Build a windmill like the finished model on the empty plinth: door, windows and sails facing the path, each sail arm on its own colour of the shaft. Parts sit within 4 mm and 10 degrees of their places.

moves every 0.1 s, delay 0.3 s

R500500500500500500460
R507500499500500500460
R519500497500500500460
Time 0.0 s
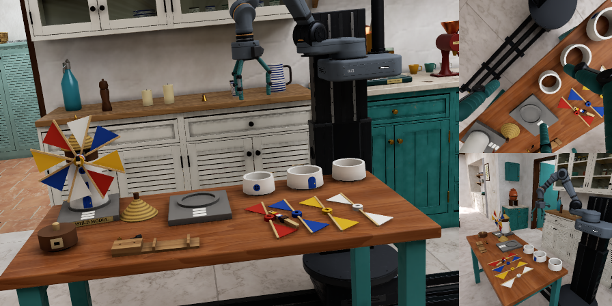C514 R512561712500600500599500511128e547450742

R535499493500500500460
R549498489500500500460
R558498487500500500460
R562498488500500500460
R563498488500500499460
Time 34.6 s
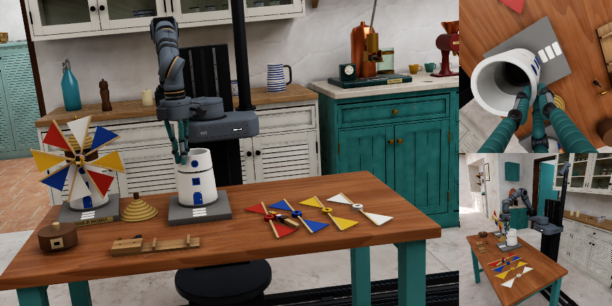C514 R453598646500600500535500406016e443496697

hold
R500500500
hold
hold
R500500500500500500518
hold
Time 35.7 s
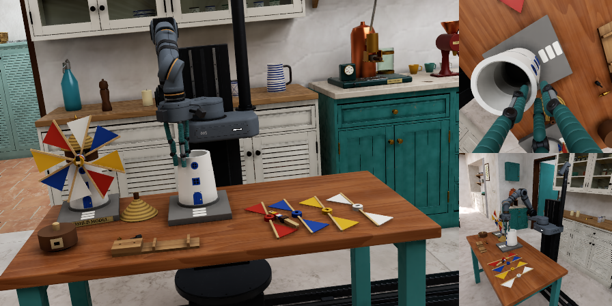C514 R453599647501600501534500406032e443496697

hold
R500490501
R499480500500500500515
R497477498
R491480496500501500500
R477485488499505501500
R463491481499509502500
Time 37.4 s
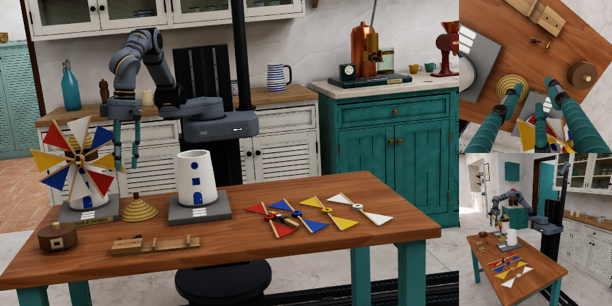C514 R409593621486598490476487404049e428505685

R446524473487523503500
R448525474487522503500
R453525477490518503500
R461523479492512502500
R473519485495506501500
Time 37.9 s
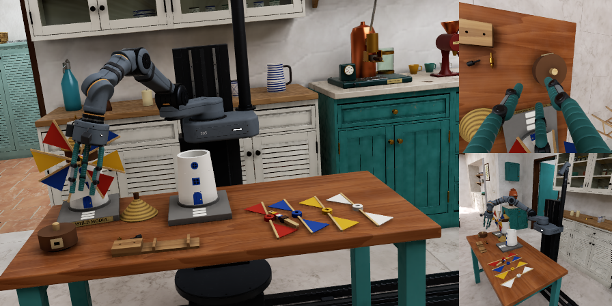C514 R380605605474595481438468428049e418520673

R484514491497502501500
R494507495
R499502498499500501500
hold
hold
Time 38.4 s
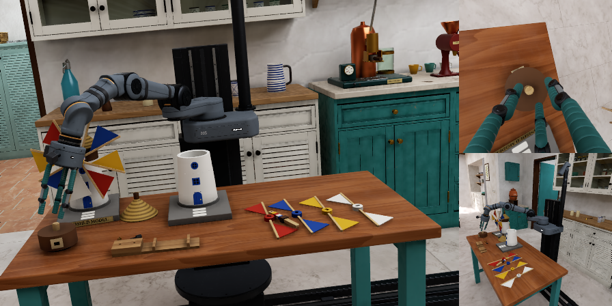C514 R362616596468592477426461446049e411538665

R500505499500500500489
R500509498
R500513499
R499514500
R499513500
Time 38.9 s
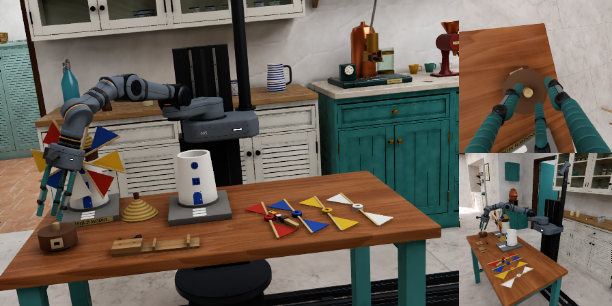C514 R361617595467591476426460446048e410539665

R500510500
R501506499
R500504500
R500502500
hold
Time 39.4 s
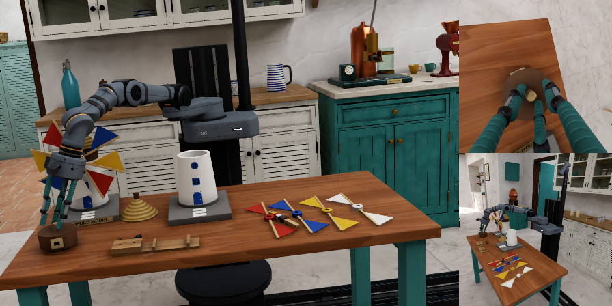C514 R361624595467592476426460446038e410543664

hold
R500501500500500500479
hold
R500501500
hold
hold
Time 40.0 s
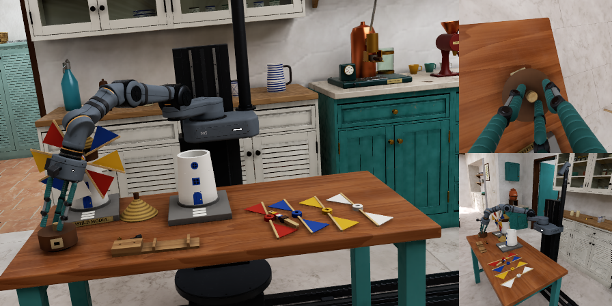C514 R361625595467591476426460446036e410543664

hold
hold
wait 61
R501490500
R504480502
R514472508501497500500e505472512
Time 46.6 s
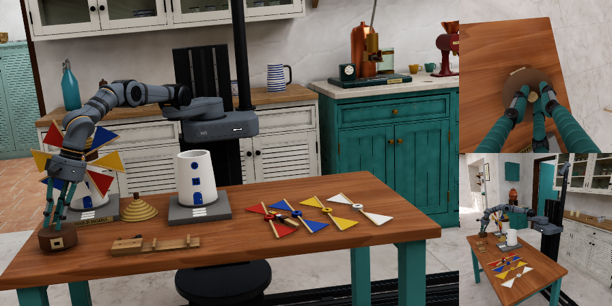C514 R361625595467591476426460446024e410543664

R525469514501494500500e508461520
R536465519502488498500e511453527
R545462523504482497500e513453531
R549462526505478497500e515455533
R550463527504477497500
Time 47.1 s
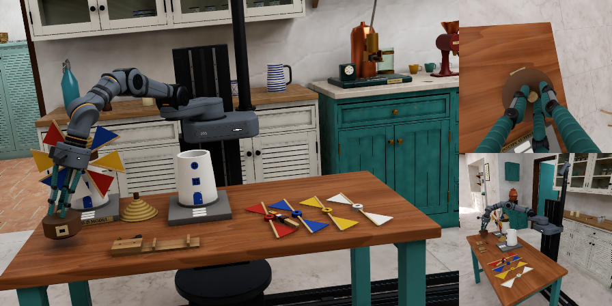C514 R367615598468591475429459443024e412531669

R550463527503476497500
R550463528503476497500
R550464528502476497500
R550465529501476498500
R550465530501476498500
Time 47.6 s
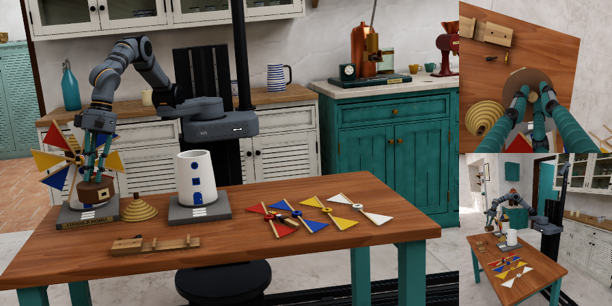C514 R392595612482594470456465417024e420507689

R550468532500476498500
R552474534499475498500
R554480536498475498500
R556487537497476499500
R555494537497477499500
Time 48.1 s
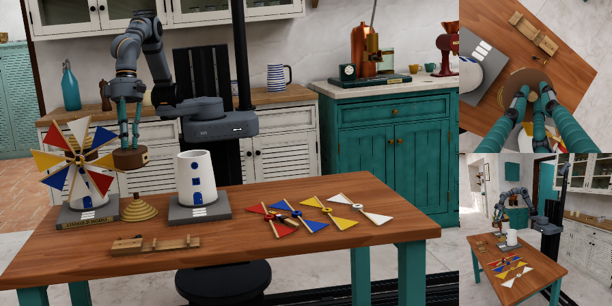C514 R419576629499594466496466406024e428493711

R552499535498481499500
R546502531499486499500
R535504522500491499500
R523506514500496499500
R511504507
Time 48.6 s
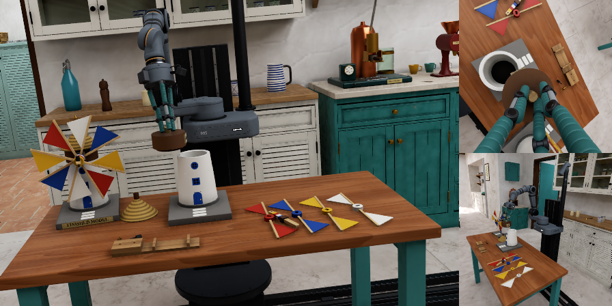C514 R447570649514592463534460415024e432486733

hold
hold
hold
hold
hold
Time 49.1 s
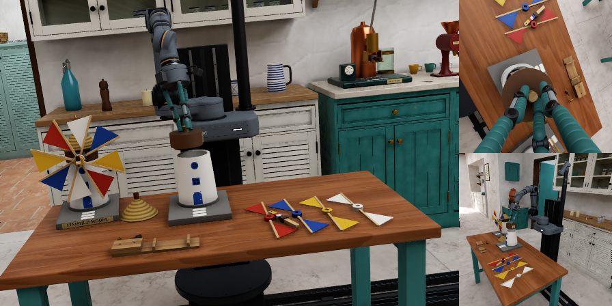C514 R458572656518591464541460418024e433486738

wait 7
R509508498
R517516497501501500500
R514514497
R504507499
R499503501
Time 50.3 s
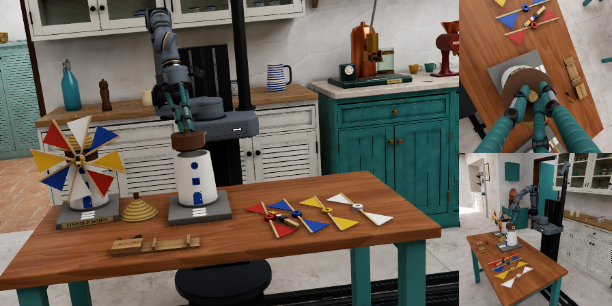C514 R460575656518591464540460418024e433486737

R499504501
R500504501
R500503501
R500502500
R500501500
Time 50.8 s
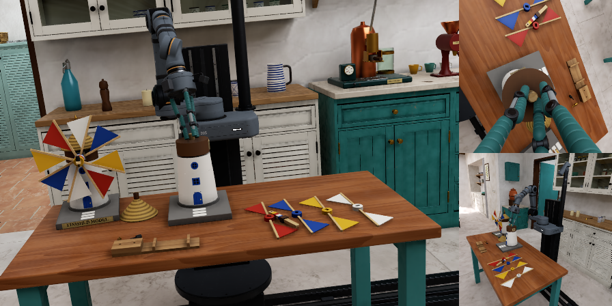C514 R463579655517592464540460417024e435486733

hold
hold
R500500500500500500514
hold
hold
hold
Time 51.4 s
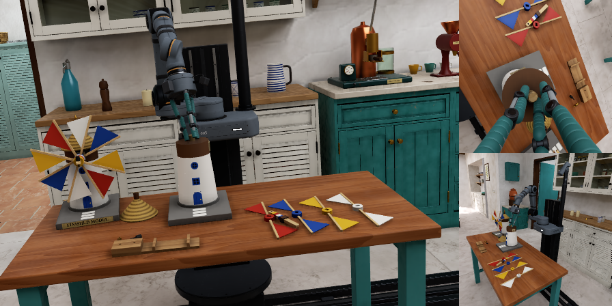C514 R463580655517592464540460417024e435486733

hold
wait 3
R500491501
R500482500500500501510
R503481495500499501500
R508487487501498501500
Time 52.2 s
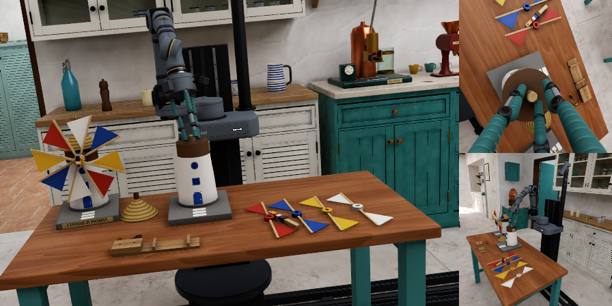C514 R463580655517592464540460417038e435486733

R517495474503492505500
R524503464506485509500e520510446
R529514458508479512500
R530525459509475512500
R529535462510472512500
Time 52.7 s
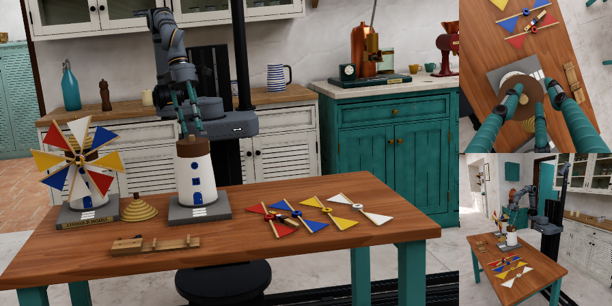C514 R466572650516593467546463419048e437486728

R525544466510472511500
R518548469510472509500
R512550470511472507500
R507550470512472506500
R505550470512473505500
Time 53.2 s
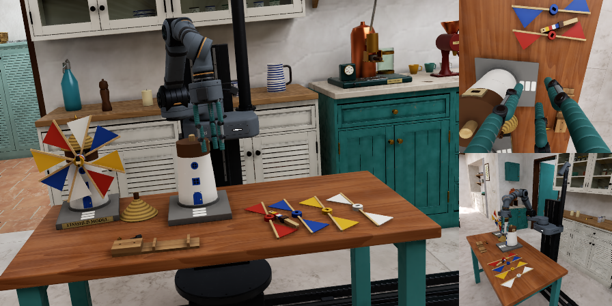C514 R482588630504599490584491446048e457499690

R504546472509480503500
R502540476506487501500
R501529482502493500500
R500520487
R500509493
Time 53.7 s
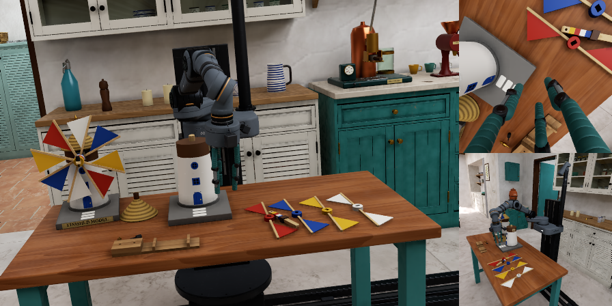C514 R487615614493599513599508492048e474525658

hold
hold
hold
R500500499 B500501500
B500508500
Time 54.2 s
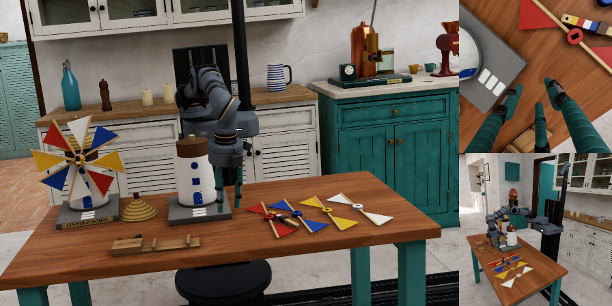C514 R488624608492599515600508499048e477536652

B500522500
B500537500
B500549501
B500555501
B500556500
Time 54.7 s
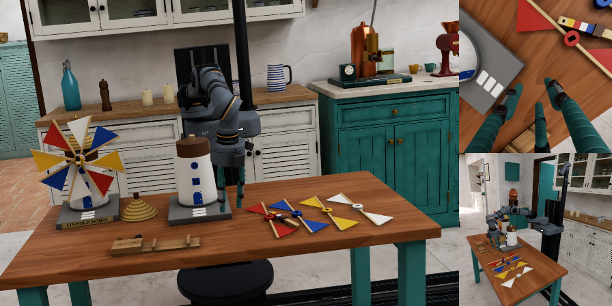C514 R491624608492599515600508499048e481536652

B500552500
B500543500
B500529500
R498500500500500500500 B500514500
hold
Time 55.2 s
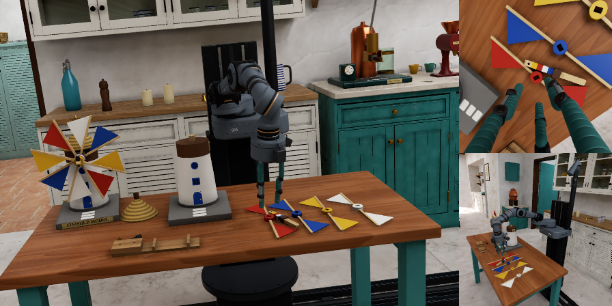C514 R521624612492599514600508499048e510535655

hold
hold
hold
hold
hold
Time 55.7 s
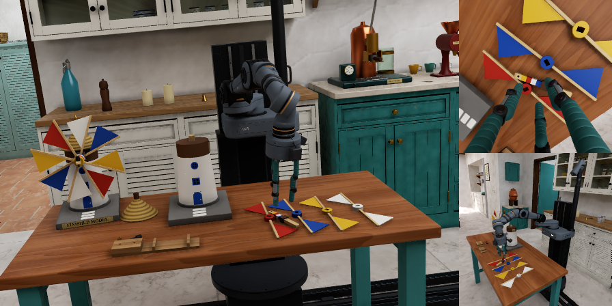C514 R528624612491599514600509499048e518535656

hold
R500508499501500500500
R500516498501500500489
R500517498
R500512499
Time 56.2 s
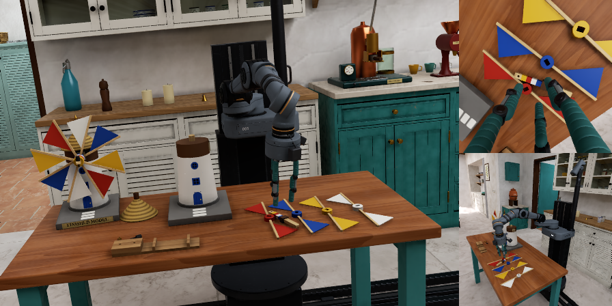C514 R529624612492599514600509499048e518535656

R500511501500500500500
R500512501
R500512500
R499510500
R499507500
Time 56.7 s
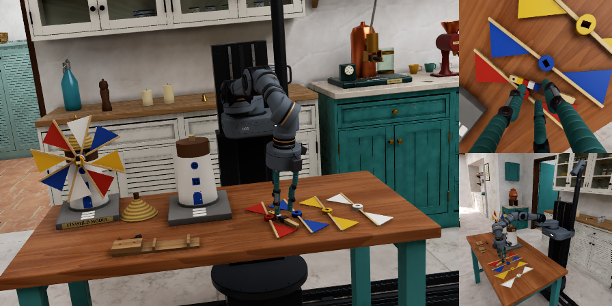C514 R529632612491598516600509499037e519541654

R500505501
R500503500
R500502500
hold
hold
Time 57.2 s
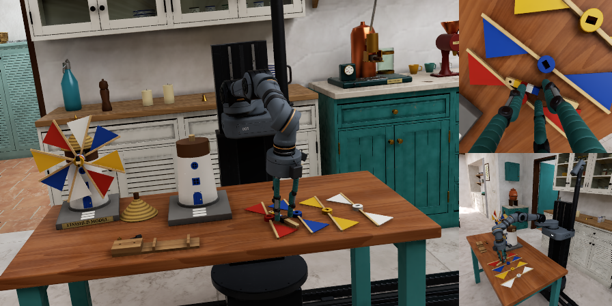C514 R528637612491598516600509499037e519543654

R500499500500500500483
hold
R500500500
hold
hold
hold
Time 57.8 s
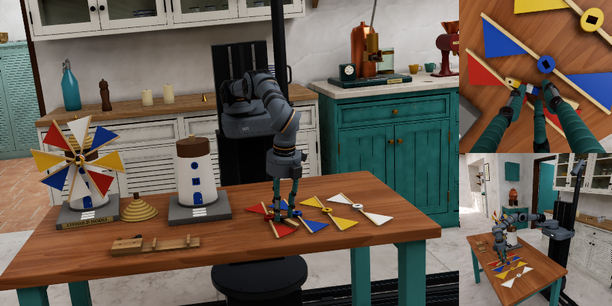C514 R528637612491598516600509499032e519544654

R500500500500500500493
R500500500500500500504
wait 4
R500491500
R500480501500501500500
R497469506499507500500
R493462512498516501500
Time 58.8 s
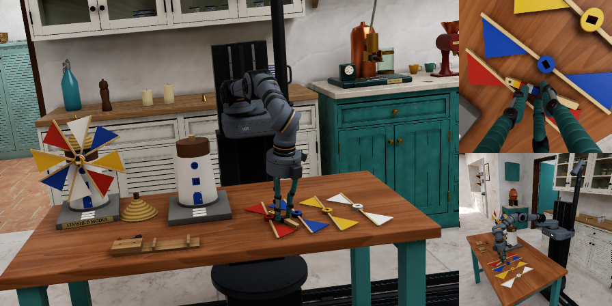C514 R528636612491598516600509499026e519544654

R488461519497527501500
R486464525496536500500e473461528
R485467529497540500500
R483469532498541499500
R484473534499541499500
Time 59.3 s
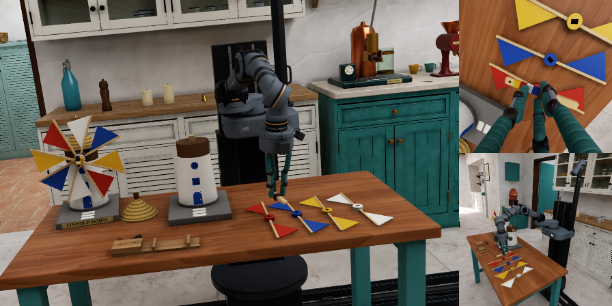C514 R525618618495599513594509468026e514528661

R484476536499541499500
R483477537500541498500
R483478537501541498500
R483478537502541497500
R482478537502540497500
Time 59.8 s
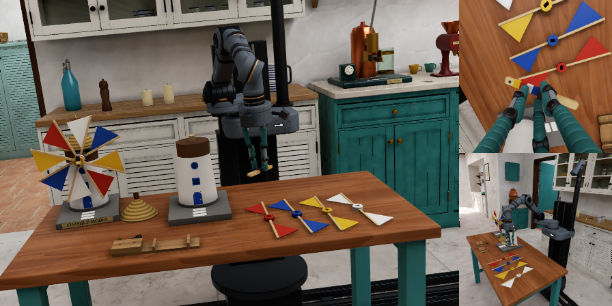C514 R515603636505600507545504411026e498508681

R482478535503537497500
R482480532503532497500
R483486524503520498500
R485491516502509499500
R491496507
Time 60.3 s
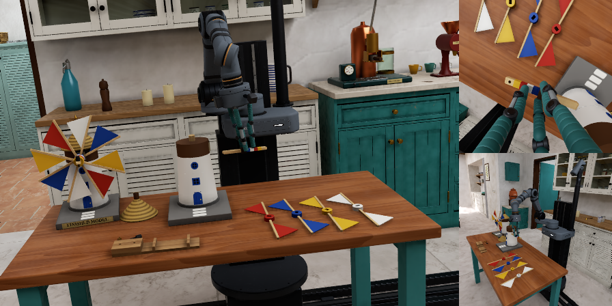C514 R505591656514599502473506404026e485494704

hold
hold
hold
R495498499500501499500
R491497498500501498500
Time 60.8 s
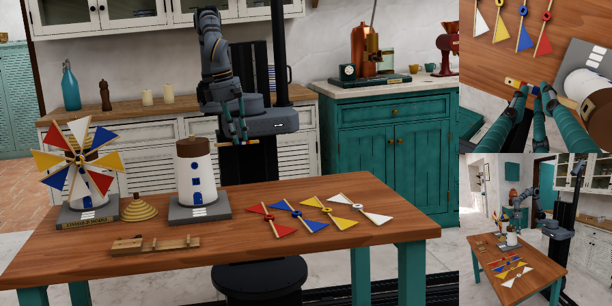C514 R500587661516599502461508408026e480491714

R491498498500501498500
R494500498
R495500499
R494500500
R488500499
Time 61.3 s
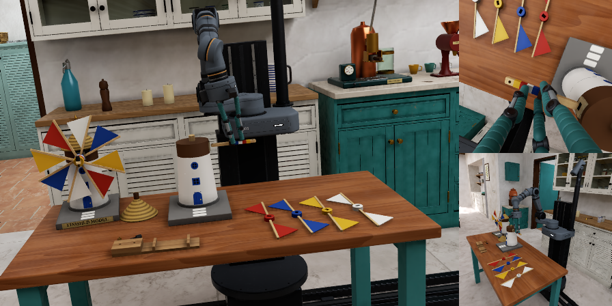C514 R497587661518598502460509409026e478491714

R483500499e491504500
R481500499
R480500499
R481500498
R482500498
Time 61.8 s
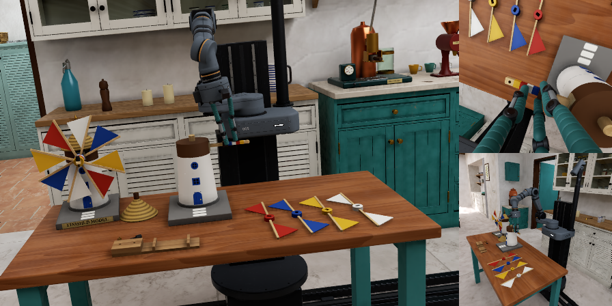C514 R491587660518598502460509409026e476492713

R487500499
R493500499
R497500500
R499500500
hold
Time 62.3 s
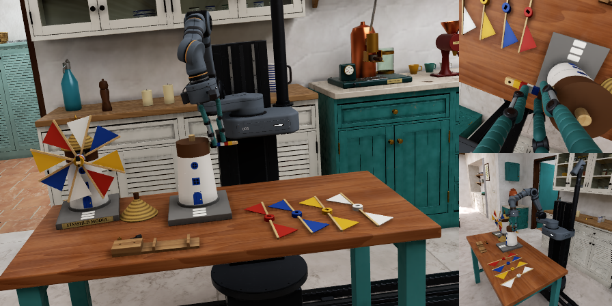C514 R482587659518598502460509409026e472493713

hold
R500500500500500500510
hold
hold
hold
hold
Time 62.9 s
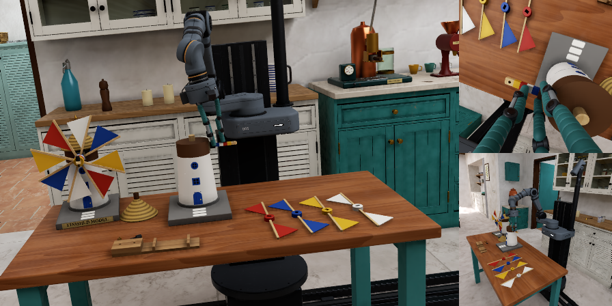C514 R481587659518598502460509409027e471493713

hold
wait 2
R501490500
R503480499500500500511
R509480494
R517488486500498500500
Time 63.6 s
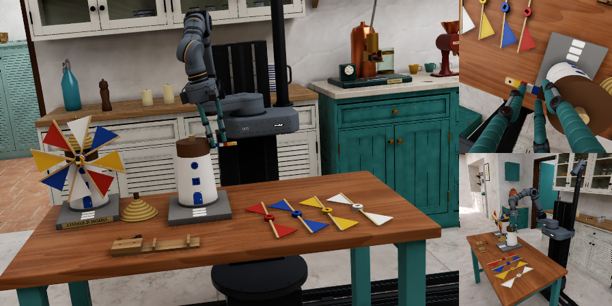C514 R481586659518598502460509409036e471493713

R530497474499491501500
R542504465498484503500
R549514464496478504500
R550524466495475504500
R547532469496474503500
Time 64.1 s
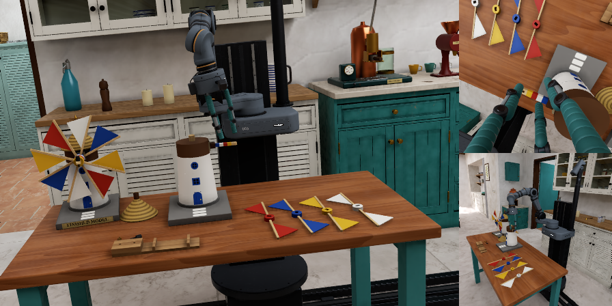C514 R492579651517599502468507405047e476493709

R544539472496473503500
R542544473496473504500
R541546474496473504500e533532468
R538547474497473504500
R535548474497474503500
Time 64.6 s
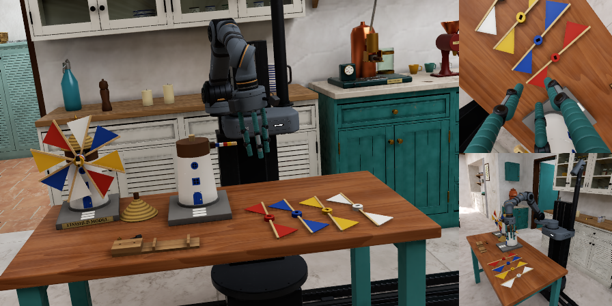C514 R518596635509600502515501401047e493502688

R530549475497477503500
R524546480498481502500
R515537487498488501500
R506526493
R501513497
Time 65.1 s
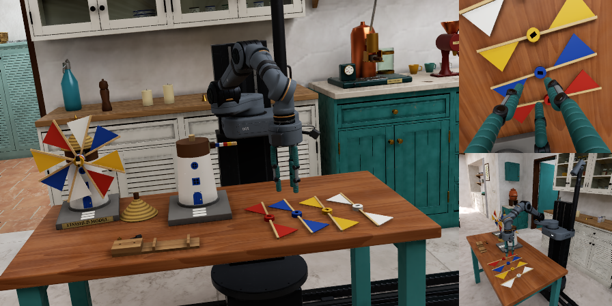C514 R538622622501600502559501419047e513521671

hold
hold
R500500500500499500500
R500500500
R500500500500500500500
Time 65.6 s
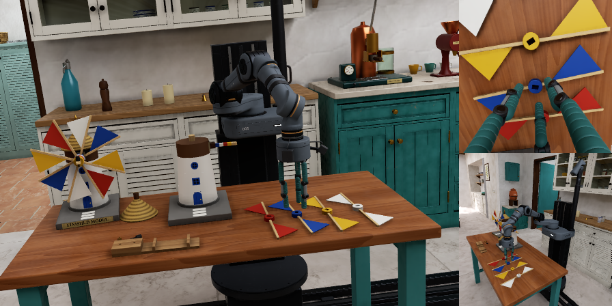C514 R541631619500600500564500423047e518529666

R499501500500501500496
R499506500
R500511500
R500513500
R500513501
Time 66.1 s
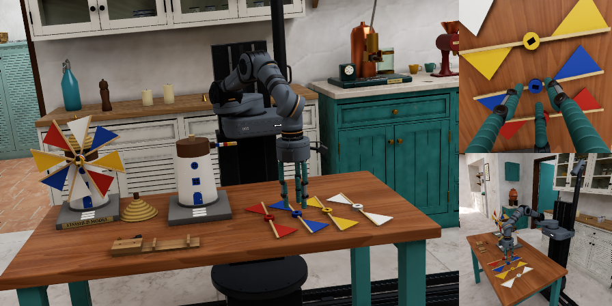C514 R540631619500600500564500423046e518529666

R500510501
R500508500
R500506499
R500504500
hold
